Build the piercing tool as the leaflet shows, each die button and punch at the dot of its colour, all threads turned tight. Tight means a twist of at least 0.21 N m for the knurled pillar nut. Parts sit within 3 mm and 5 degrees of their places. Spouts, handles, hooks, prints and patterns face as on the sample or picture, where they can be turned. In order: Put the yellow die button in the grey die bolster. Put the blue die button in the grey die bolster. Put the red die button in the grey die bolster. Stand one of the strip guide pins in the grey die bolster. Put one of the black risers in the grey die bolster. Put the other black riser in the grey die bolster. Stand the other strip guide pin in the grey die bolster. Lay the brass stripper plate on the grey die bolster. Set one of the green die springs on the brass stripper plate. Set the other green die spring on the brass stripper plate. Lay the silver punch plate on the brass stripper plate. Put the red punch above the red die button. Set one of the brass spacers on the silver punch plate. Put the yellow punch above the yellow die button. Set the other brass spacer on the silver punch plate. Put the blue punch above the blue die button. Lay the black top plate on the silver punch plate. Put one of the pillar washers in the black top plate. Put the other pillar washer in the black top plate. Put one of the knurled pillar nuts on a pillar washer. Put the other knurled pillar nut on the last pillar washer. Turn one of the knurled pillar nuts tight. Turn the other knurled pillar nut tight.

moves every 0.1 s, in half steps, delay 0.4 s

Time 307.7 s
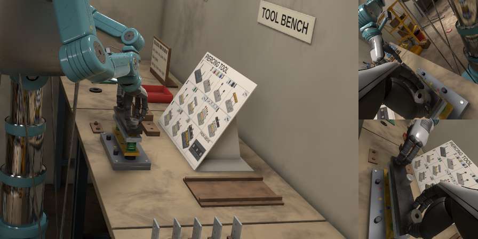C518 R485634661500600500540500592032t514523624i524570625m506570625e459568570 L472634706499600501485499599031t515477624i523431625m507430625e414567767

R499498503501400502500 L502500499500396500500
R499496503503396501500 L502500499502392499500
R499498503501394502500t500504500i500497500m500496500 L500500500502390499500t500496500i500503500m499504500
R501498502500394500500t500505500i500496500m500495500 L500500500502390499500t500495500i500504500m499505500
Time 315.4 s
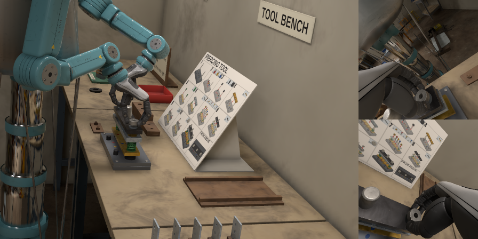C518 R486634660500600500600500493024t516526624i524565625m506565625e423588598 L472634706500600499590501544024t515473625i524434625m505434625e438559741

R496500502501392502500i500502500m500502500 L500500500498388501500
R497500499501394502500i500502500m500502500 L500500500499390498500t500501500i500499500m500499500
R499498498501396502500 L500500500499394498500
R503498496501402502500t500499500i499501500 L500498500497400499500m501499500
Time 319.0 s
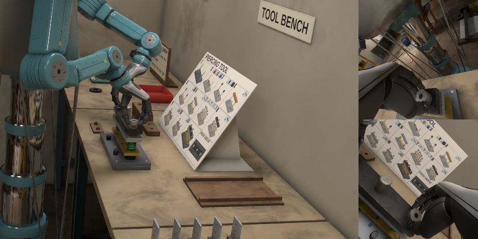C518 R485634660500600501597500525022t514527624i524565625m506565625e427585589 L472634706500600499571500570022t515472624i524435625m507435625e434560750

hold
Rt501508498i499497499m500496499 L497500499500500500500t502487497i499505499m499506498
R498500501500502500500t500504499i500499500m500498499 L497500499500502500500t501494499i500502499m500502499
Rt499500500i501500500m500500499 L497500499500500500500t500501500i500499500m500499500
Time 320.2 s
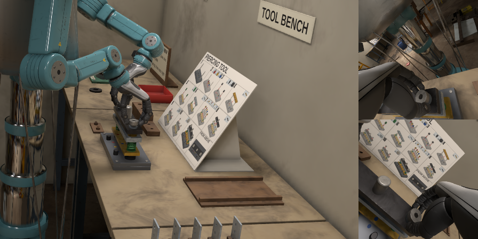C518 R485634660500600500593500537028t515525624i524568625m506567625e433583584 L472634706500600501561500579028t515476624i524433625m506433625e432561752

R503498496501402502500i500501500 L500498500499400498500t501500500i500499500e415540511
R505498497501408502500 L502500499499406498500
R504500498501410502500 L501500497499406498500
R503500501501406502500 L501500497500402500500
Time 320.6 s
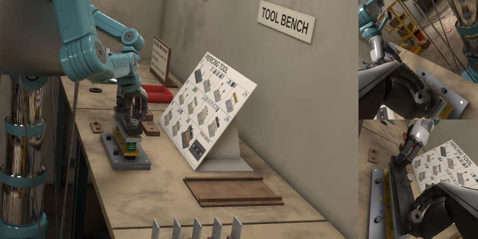C518 R485635661501600499540500592031t515523624i524570625m506570625e459568570 L472634706499600501485499599032t514477624i524430625m506430625e415566767

R499498503501400502500 L500498500500396500500
R499498503501396502500 L501500502502392499500
R498498501500394500500t500504500i500497500m500497500 L501500502502390499500t500496500i500503500m500504500
R500500500500394500500t500505500i500496500m500495500 L500500500502390499500t500495500i500504500m500505500
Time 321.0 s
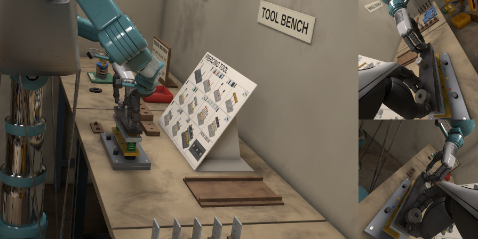C518 R485635660501600499473501596032t515523624i524570625m506571625e479556575 L472634706499600500424499565033t515477624i524429625m506429625e398575766

R502500499498408501500 L499500498503404501500t500495500i500504500m500505500
Rt500499500i500496500m500495500 L499500498503448501500t500495500i500504500m500505500
R499500503497492499500i500496500m500501500 L498502501503490501500t500501500i500504500m500500499
R498500501499508498500i500496500m500501500 L498502501503510501500i500505500m500500499
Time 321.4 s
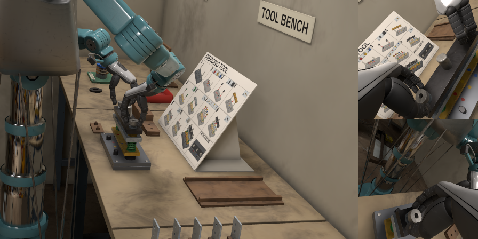C518 R485634660500600501414500552031t515524624i524570625m506570625e487558589 L472634706499600499400499493032t515477624i524430625m506430625e386587744

R500500500500522500500t500507499i499500500m500498499 L499502498500524500500t500494499i500501500m500503499e502498533
R503502501500556500500t501513497i499498499m500494498e489494454 L499502498500558500500t501487497i499504498m500506498
R501502502500586500500t501510498i499499499m500495499 L499500498500590500500t501483496i499506498m500508498
R500500500500600500500i500497499 L499500498500604500500t501488497i499505498m500506498
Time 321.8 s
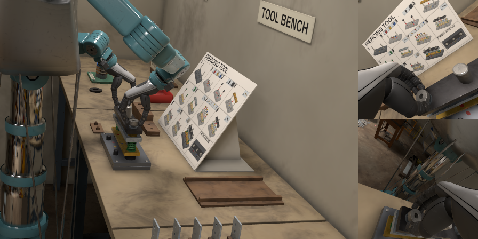C518 R485634660500600500401500515026t515525625i524565625m506566625e490559599 L472634706500600499412500453025t515474625i524434625m506434626e385590729

R499500498500602500500t502509498i499496499 L499500498498606501500t500487497i499506499m500507498
R499500498500600500500t502511498i499495499m500495498 L499500498498604501500t501486496i499507498m499508497
R497500499500596500500t502513497m500493498e456496442 L499500498498600501500t501485496
R498500501502592499500t502514496i499494498m500493497e434522453 L499500498498596501500
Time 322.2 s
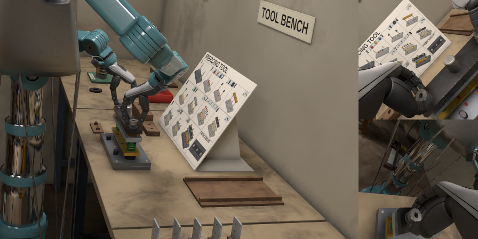C518 R485634660500600500414500550024t515527624i524566625m506566625e488558590 L472634706500600500400500491023t516472624i524434625m506434625e385588743

R498500501502590499500t502515496i499493498m499492497 L498500501498592501500
R498502501500594500500t503515496i499494498e406552477 L498500501498596501500
R499500503500598500500 L499500498499602503500
R499500503499602498500 L499500498499606503500
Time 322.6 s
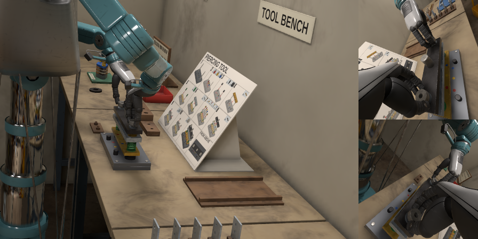C518 R485634660500600499470501595023t515528624i524565625m507566625e480557575 L472634706500600501422499563022t515472624i524435625m506435625e397577764

R500500500499604498500 L499500498498606501500
R500500500499604498500 L497500499498606501500
R500500500499604498500 L497500499500608500500
R502500499499604498500 L496500497500608500500
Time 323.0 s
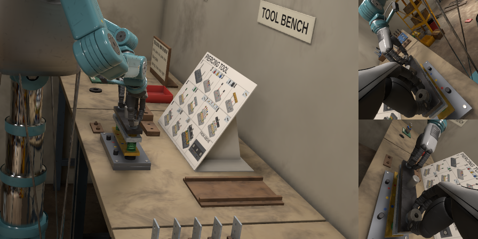C518 R485634660499600500537500593022t514528624i524565625m506565625e461567570 L472634706500600501482499598022t516472624i524434625m505435625e414566768

R499500498497602499500t503513497i499495499m500494498e419542616 L496500497500604500500t500487496i499506498m501507498
R500500500497572499500t501505499i500498500m500498500e465524580 L497500499501572502500t500494498i500502499m500503499
R500500500t499500500i500500499m500501500e500508530 Lt500499500i500499500m500499500
R500500500498474501500t499499500i500501500m500501500e529492464 L499500498502474499500t501500500i500498500m499498500
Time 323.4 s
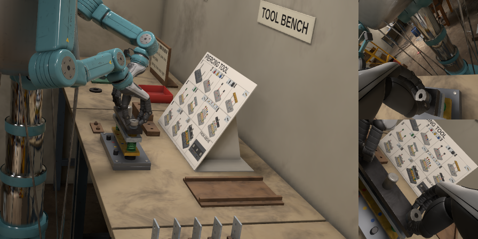C518 R485634660500600501590500543022t514528624i524565625m506565625e433582582 L472634706500600500556500583022t515472624i524435625m505435625e430561754

R500500500498426501500t500499500i500502500m500502500 L499502498502424499500t500501500i500497500m500498500
R500500500500402500500t500498500i500502500m500503500e589456390 L498502501500398500500t500501500i500497500m500497500
R498500501500394500500t500498500i500503500m500503500 L498500501500390500500t501502500i500496501m500496500
R498502501500392500500t500498500i500502500 L499500498500388500500t501502500i500498501m500498500e421524585
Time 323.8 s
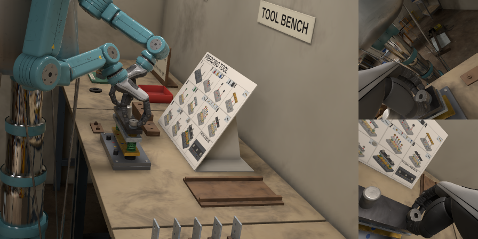C518 R485634660500600501600500494024t515526624i524565625m506565625e423588598 L472634706499600500590501544024t515474625i524435625m506435625e439558741

R498500501501392502500 L500500500499388498500i500499500m500499500
R499500498501394502500m500501500 L500500500497392499500m501499500
R501500497501398502500i500501500 L501498497497394499500t500501500i500499500e414530534
R502500495501404502500m501501500 L501498497497400499500e414542509
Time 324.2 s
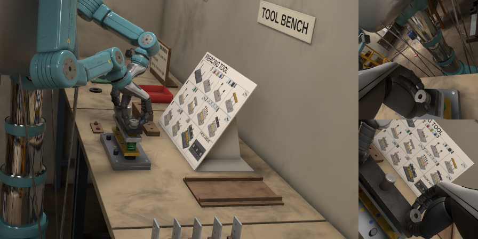C518 R485634660501600500584500554029t515524625i524568625m506568625e440580578 L472634706500600501545499590029t515475625i524431625m505431625e427563757

R504500495501412502500 L499498498499406498500
R504500498500414500500t501500500 L499500498499410498500
R503498501500406500500i500501501 L502498499501404497500
R499498503501400502500 L500498500502398499500
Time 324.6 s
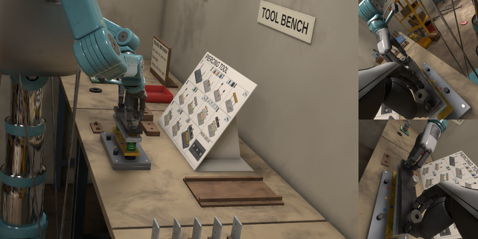C518 R485635661501600500522500597032t514523625i524569625m506570625e467563570 L472634706499600501467499594032t515477625i524430625m506430625e410568768

R498498501501396502500 L501500502502392499500
R498500501499394503500t500504500i500496500m500496500 L500500500502390499500t500495500i500504500m500503500
R501500502498394501500t500506500i500493500m500495500 L500500500502390499500t500494500i500505500m500504500
R501500502500406500500m500495500 L500500500502402499500t500494500i500505500m500504501
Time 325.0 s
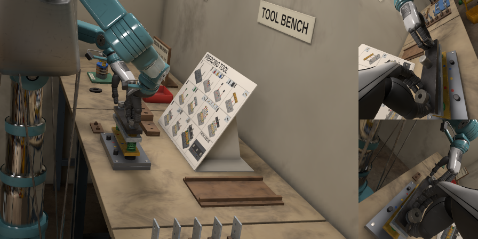C518 R486635660501600500458501591032t515523625i524570625m507570625e482556577 L472634706499600500414499552033t515477625i524429625m506429625e395579762

R501500502500446500500t499500500i500493500m500495500 L500500500502444499500t500497500i500505500m500504501
R500500500497488499500t500502499i500497499m500499499 L498500501503486501500t500497499i500501500m500501500
R500500500497508499500t500509498i499495499m500497499 L498500501503508501500t501492498i499503499m500503498
R500500500500520500500t501515496i499494498m500495498 L500500500500522500500t501486496i498506498m500505497
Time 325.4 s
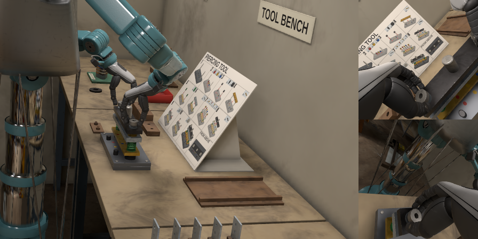C518 R485635660500600500407500536027t515525625i524568626m507567625e489558593 L472634706499600499403499475027t515474625i524432625m506432625e385589737

R500500500500554500500t501518495i498492497m500493497 L500500500500554500500t501484495i498508497m500507497e503492569
R500500500500586500500 L500500500500588500500
R500500500500600500500i498491497m499492497 L500500500500604500500t500484496i499508498m500507498
R500500500500600500500t503516496 L500500500500606500500
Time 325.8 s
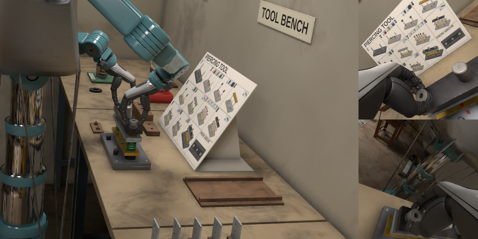C518 R485634660500600500401500516024t515526624i524565626m507566625e491559599 L472634706500600500411500455024t516472625i524434626m506433626e385590729

R500500500500598500500 L499500498498604501500
R500500500500598500500 L499500498498602501500
R500500500502594499500 L500500500498596501500
R500500500502588499500e442520463 L500500500498590501500
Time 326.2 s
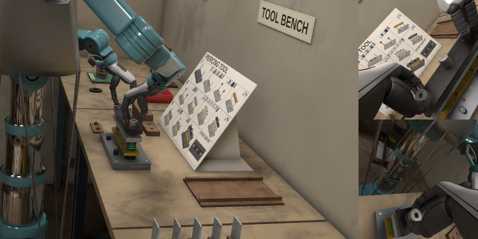C518 R485635660500600500424500565022t514528624i524564625m507565625e486558586 L472634706500600501400500508022t516471624i524434625m506434625e387586748

R498500501501588502500 L500500500498592501500
R498500501500592500500 L500500500498596501500
R500500500500598500500 L499500498498600501500
R500500500500602500500 L499500498498604501500
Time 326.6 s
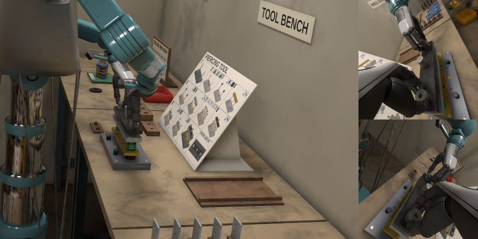C518 R485635660500600499484501599022t515528624i524564625m506565625e478557573 L472634706500600501432499573022t514471624i524435625m506434625e400574767

R500500500499604498500 L499500498498608501500
R502500499499604498500 L498500496500608500500
R502500499499604498500 L498500496500606500500
R500500500498604501500 L498500496501606502500
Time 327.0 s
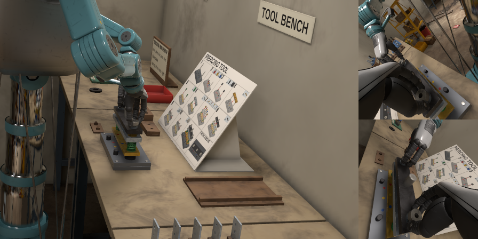C518 R485635660499600500549500587022t515528624i524564625m506565625e460568570 L472634706500600500495500600022t515471624i524434625m506434625e416565766

R499500498498582501500 L496500497501584502500
R499498498497540499500 L496500497501542502500
L496500497502512499500
Lt503484495m500507497
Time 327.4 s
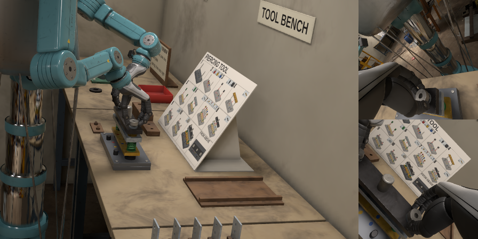C518 R485635660500600501595500530022t515527624i524564625m506564625e434583584 L472634706500600499567500574022t515471625i524435625m506434625e433561751

R498500501500500500500
hold
hold
R499498498500500500500t500509498i499495499m500497499 L497500499500502500500t501492498i500504499m500503499
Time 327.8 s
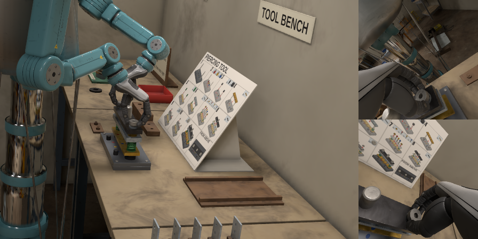C518 R485635660500600500600500493022t516527625i524564625m506564625e425587597 L472634706500600500590501544022t515472625i524435625m506434625e438558741

R499500498500496500500t500499500i500499500m500499500 L497500499500496500500t499500500i500499500m500500501
R500500500500460500500i500501500m500501500 L496500497500458500500t500501500m500499500
R500500500500418500500t500499500i500502500m500502500e567468404 L497502499500416500500t500501500i500498500m500498500e459520576
R498500501500398500500t500498500i500502500m500503500 L497502499501394502500t501501500i500498500m500497500
R498500501500394500500t499498500i500503500m500503500 L500500500500390500500t501501500i500497500m500497500
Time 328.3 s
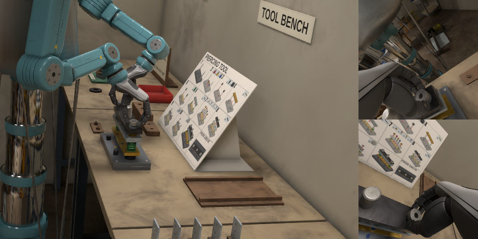C518 R485635660500600500600500493022t516527625i524564626m506564625e425587597 L472634706500600500590500544022t515472624i524435625m506434625e439558741

R498500501501392502500t499496500i500504500m500504500 L500500500500390500500t501503500i500497500m500497500
R498500501501394502500t499498500 L498500501498390501500m500499500
R499500498501398502500 L500500500497392499500i500498500m500499500
R501500497501402502500 L499498498499398498500e416530533
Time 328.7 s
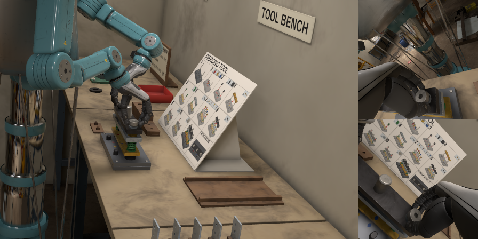C518 R485635660500600500591500540027t516525625i524567626m506567625e437582582 L472634706500600501558500581027t514475625i524433625m506432625e431561753

R503498496501408502500 L499498498499404498500
R504498498501414502500 L499500498499408498500e424546488
R504500498501414502500m501500500 L499500498499410498500
R502500499501408502500 L499500498500406500500
